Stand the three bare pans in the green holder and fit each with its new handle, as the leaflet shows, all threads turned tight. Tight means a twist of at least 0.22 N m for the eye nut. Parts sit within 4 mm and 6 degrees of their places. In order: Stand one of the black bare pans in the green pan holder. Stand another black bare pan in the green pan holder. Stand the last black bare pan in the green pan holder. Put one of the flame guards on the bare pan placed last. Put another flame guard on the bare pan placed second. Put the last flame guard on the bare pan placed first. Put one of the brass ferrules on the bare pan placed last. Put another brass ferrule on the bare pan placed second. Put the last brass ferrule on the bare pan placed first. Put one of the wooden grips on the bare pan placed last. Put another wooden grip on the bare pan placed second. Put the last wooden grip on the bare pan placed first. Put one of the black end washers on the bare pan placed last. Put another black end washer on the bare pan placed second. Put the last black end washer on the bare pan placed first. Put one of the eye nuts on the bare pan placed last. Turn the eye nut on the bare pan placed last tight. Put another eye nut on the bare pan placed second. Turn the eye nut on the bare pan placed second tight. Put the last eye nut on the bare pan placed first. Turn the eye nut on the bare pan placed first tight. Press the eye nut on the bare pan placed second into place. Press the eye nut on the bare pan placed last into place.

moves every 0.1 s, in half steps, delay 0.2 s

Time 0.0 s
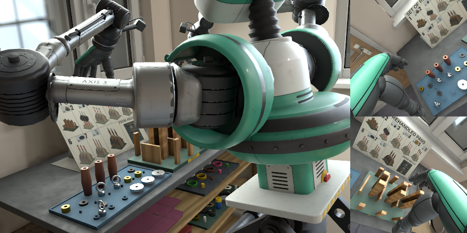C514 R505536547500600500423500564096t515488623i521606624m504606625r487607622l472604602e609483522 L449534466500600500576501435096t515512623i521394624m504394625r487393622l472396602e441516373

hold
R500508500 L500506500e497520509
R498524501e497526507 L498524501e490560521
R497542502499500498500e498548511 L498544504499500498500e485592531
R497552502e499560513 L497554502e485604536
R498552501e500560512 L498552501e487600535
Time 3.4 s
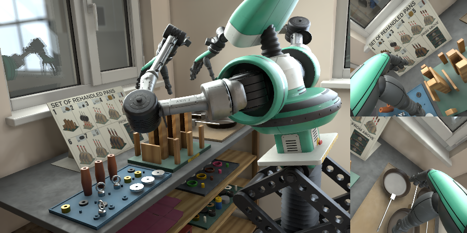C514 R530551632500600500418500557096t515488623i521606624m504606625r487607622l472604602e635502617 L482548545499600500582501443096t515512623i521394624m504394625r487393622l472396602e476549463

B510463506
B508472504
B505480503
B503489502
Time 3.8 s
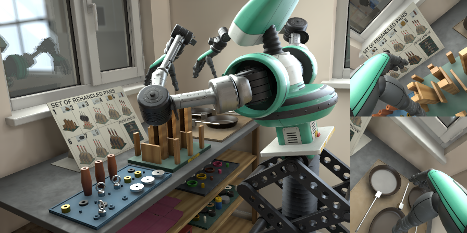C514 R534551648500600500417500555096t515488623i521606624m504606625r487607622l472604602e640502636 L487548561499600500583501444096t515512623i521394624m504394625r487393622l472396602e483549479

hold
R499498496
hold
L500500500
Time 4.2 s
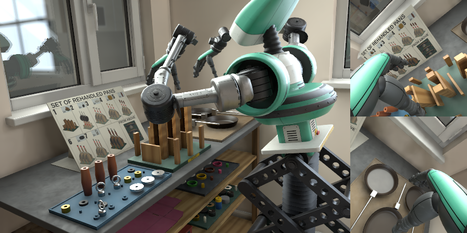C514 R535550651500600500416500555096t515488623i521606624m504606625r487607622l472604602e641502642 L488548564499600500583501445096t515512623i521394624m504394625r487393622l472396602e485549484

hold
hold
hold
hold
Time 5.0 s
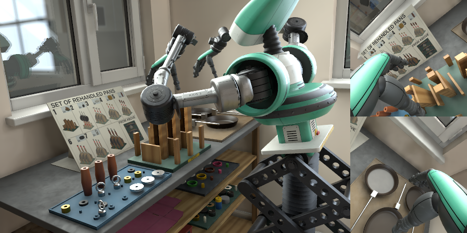C514 R534550651500600500416500555096t515488623i521606624m504605625r487606622l472604602e641502642 L488548563499600500583501445096t515512623i521394624m504394625r487393622l472396602e485549484

Rm502458455r502446453l507438474
Ri498500500m502482467r504472453l505458454
Rl503485462
Rm500498493r500499492l500501483
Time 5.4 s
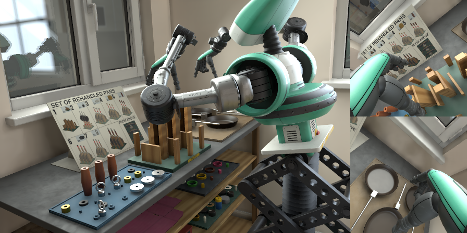C514 R534550651500600500416500555072t515488623i516604624m506546585r490542585l477543590e641502642 L488548564499600500583501445096t515512623i521394624m504394625r487393622l472396602e485549484

Rr500500498l500501494
R500502500500502500500t500505501i500495501r500500496l501501496 L497500492
R501506504500508500500t500510502i500490502 L495504477503500498500e505492461
R500514507500516500500t500512501i500488501 L489508454507500496500e514482415
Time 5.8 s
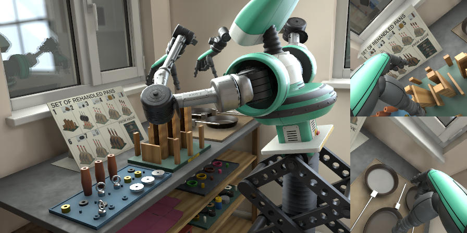C514 R534551651500600500416500555071t515488623i515605624m506543575r490540570l478539561e641502642 L488548563499600500583501445096t515512623i521394624m504394625r487393622l472396602e485549484

R500522512500526500500t500513500i500487500 L483510425508500495500e531480372
R500528514500534500500t500510500i500489500 L477514403512500492500e557486353
R498528516502536499500t500511500i500488500 L475518395513500491500
R499530517502536499500t500512500i500488500 L476518397513500491500
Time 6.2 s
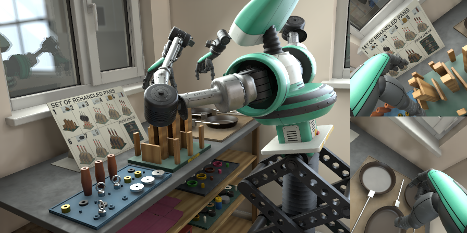C514 R534554653500600500425500566048t515503625i515589625m506543575r490540567l479539559e639501641 L485550552502600505583501445096t515512623i521394624m504394625r487393622l472396602e488547468

R499530517500536500500t500511500i500495500 L478516400511500491500
R500530519500536500500t500502500i500496500 L477514403511500491500e652410382
R500530519502536499500t500502500 L476514401512500492500e654422414
R499532517502536499500t500499500e462496503 L473514393515498493500e644448442
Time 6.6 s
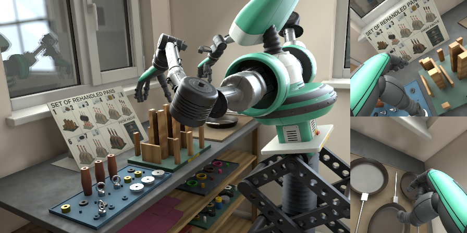C514 R534561657500600500445500584029t515516625i515578625m506543575r490540567l479539559e633496639 L480554531509599513583500444096t515512623i521394624m504394625r487393622l472396602e510539435

R499532517502536499500t500507499i500492499m500500498r500501498l500500499e464510514 L472516392513498491500
R499532517500536500500t500502500i500499500m500501500r500501500l500500501e463516517 L472518392513498491500
R499532520502536499500l500500501e462518515 L473520393513500491500
R498532518502538499500m500500501e460520516 L475518395512500492500
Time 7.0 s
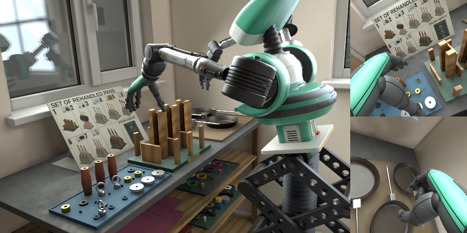C514 R534567661501600500469500595024t515519624i516572625m506543574r490540566l479539559e625495640 L475558510515596522583500444096t515512623i521394624m504394625r487393622l472396602e539526421

R498532518502538499500e460524516 L476518397511500491500
R498530518500536500500e462524515 L476518401509500492500
R499534517499536498500e462528515 L482516417508500495500
R499532517499536498500e462530515 L484512434507500496500
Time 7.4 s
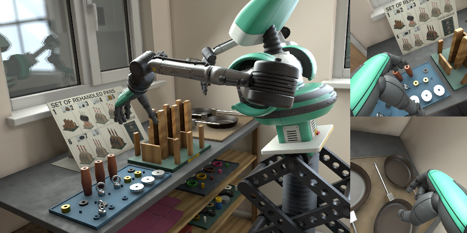C514 R534574664501600500496500600026t515518625i516575626m506543575r490541567l479539560e617499644 L469562488521593531583500445096t515512623i521394624m504394625r487393622l472396602e551528419

R500534519502538499500e464532514 L489508454
R499532520502538499500e465534513 L493506471501500497500
R500532519499536498500e466532510 L496504483
R500532519499536498500e466526506 L498502489
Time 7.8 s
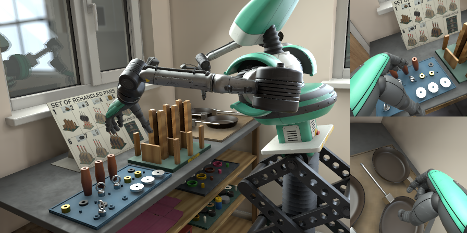C514 R533581668502600500523500597026t515518625i516575626m506543575r490541567l479539560e609505647 L466564476523591535583500445096t515512623i521394624m504394625r487393622l472396602e553531418

R499534520500534500500
R499538517500530500500
R499540517500522500500
R499538513500512500500 L500498500
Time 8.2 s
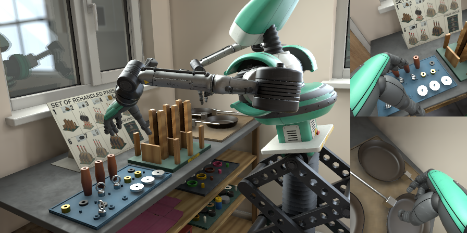C514 R533588672502600498547500588026t515518625i516575626m506543575r490541567l479539560e601511648 L466564474523591535583500445096t515512623i521394624m504394625r487393622l472396602e553531418

R500528507
R501514502
hold
R502500499
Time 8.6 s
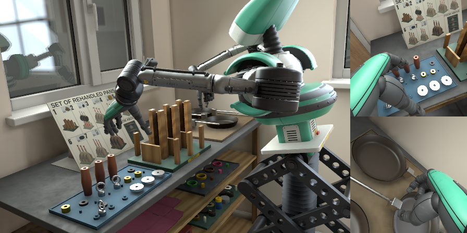C514 R533596674503600498554500584026t515518625i516575626m506543575r490541567l479539560e597515648 L465564474524591535583500445096t515512623i521394624m504394625r487393622l472396602e553531418

hold
hold
R500486500 L500500500
R502470499500496500500
R507450496500488500500
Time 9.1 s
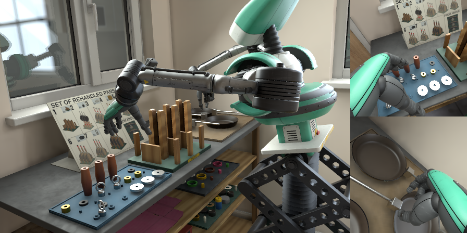C514 R533596674502600498554500584026t515518625i516575626m506543575r490541567l479539560e597515648 L466564474524591535583500445096t515512623i521394624m504394625r487393622l472396602e553531418

R515436490500480500500
R527432480500472500500
R541438471500466500500
R552448466500464500500
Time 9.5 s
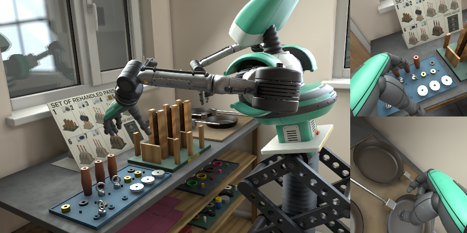C514 R535586673503600498547500588026t515518625i516575626m506543575r490541567l479539560e602511648 L465565474524591535583500445096t515512623i521394624m504394625r487393622l472396602e553531418

R557454463499464498500
R559456462499466498500
R558456460499466498500e595530503
R558456460499464498500
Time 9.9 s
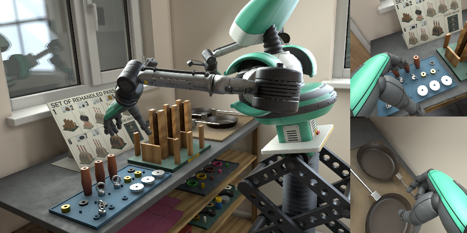C514 R545575667503600500523500597026t515518625i516575626m506543575r490541567l479539560e621508649 L465564474524591535583500445096t515512623i521394624m504394625r487393622l472396602e553531418

R556456461500464500500
R556456461500466500500
R553460463499468498500
R542470473499474498500
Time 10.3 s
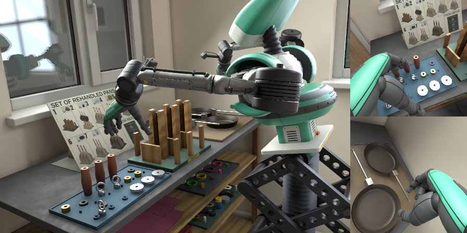C514 R557565658502600501497499600026t515518625i516575626m506543575r490541567l479539560e641517649 L465564474524591535583500445096t515512623i521394624m504394625r487393622l472396602e553531418

R528480484499482498500
R515490493
hold
hold
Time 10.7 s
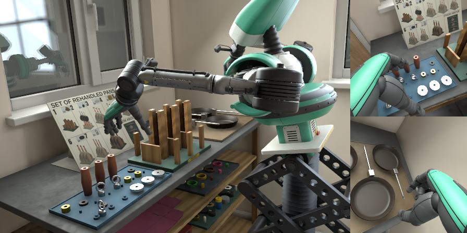C514 R566559652502600501478499598026t515518625i516575626m506543575r490541567l479539560e651530648 L466564474524591535583500445096t515512623i521394624m504394625r487393622l472396602e553531418

hold
hold
R501500502
R501502504497504502500
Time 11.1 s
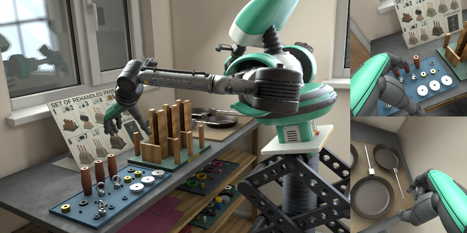C514 R566558652503600501477500597026t515518625i516575626m506543575r490541567l479539560e651531648 L465564474524591535583500445096t515512623i521394624m504394625r487393622l472396602e553531418

R504506509494508502500
R504508514492510503500
R505510516493512504500
R504514517492514505500
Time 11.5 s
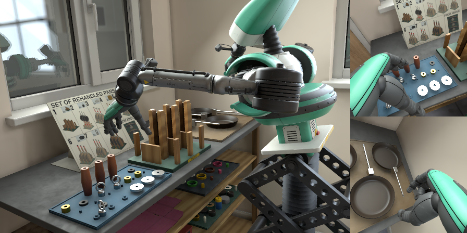C514 R567559653502600498481502598026t515518625i516575626m506543575r490541567l479539560e652532648 L465564474524591535583500445096t515512623i521394624m504394625r487393622l472396602e553531418

R503518519487516506500
R504520521485516507500
R503524522484518505500
R500528522483520506500e503518501
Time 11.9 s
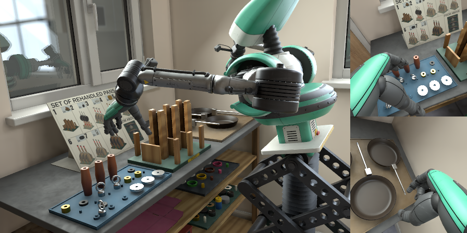C514 R567562657497599490491510599026t515518625i516575626m506543575r490541567l479539560e652536648 L465564474523591535583500445096t515512623i521394624m504394625r487393622l472396602e553531418

R495532518481520508500e502516499
R491536515480518506500e500508500
R484538513480518506500e497490502
R479542509480518506500e470564510 Le499498498
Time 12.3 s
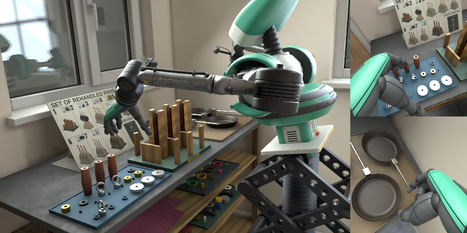C514 R567569660490597478504523597026t515518625i516575626m506543575r490541567l479539560e653540648 L465565474524591535583500445096t515512623i521394624m504394625r487393622l472396602e553532418

R474544505481516503500e459584515
R456550495478514503500e441590519
R436560487477512501500e429568522
R426558481479512497500e423546524
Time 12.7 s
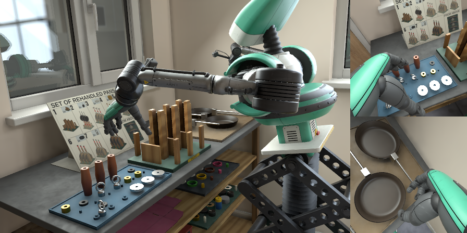C514 R565575663483593468515534593026t515518625i516575626m506543575r490541567l479539560e653544648 L466565474524591535583500445096t515512623i521394624m504394625r487393622l472396602e553531418

R433550481484510494500e429526520
R446538483490508495500e442508514
R453532483494506494500e447502510
R454530484497506492500e443496511
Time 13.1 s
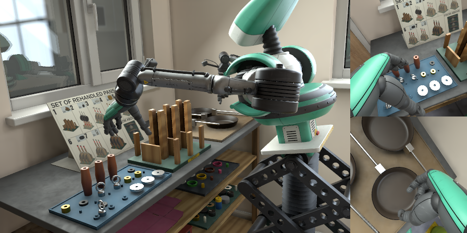C514 R552586660482588457523546586026t515518625i516575626m506543575r490541567l479539560e639555652 L465565474524591535583500445096t515512623i521394624m504394625r487393622l472396602e553532418

R454524487501506490500e443488511
R456520491505506490500e442482509
R459514496508506487500e445474507
R465510501511506488500e448468505
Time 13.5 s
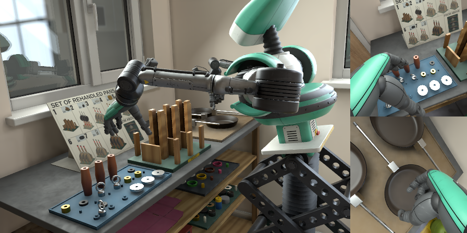C514 R542592657486589456530546584026t515518625i516575626m506543575r490541567l479539560e627554655 L466565474523591535583500445096t515512623i521394624m504394625r487393622l472396602e553531418

R472504509516506487500e452464503
R478500514518508488500e458462501
R480496520520508490500e461460499
R485490524521508491500e465458497
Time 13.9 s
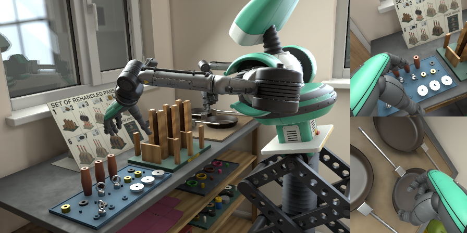C514 R535594658493593465537535586026t515518625i516575626m506543575r490541567l479539560e615548656 L466564474523591535583500445096t515512623i521394624m504394625r487393622l472396602e553531418

R490486528522510490500e466458496
R495482532522510493500e471460495
R497482533520510494500e480464494
R499478532520508494500e484466494
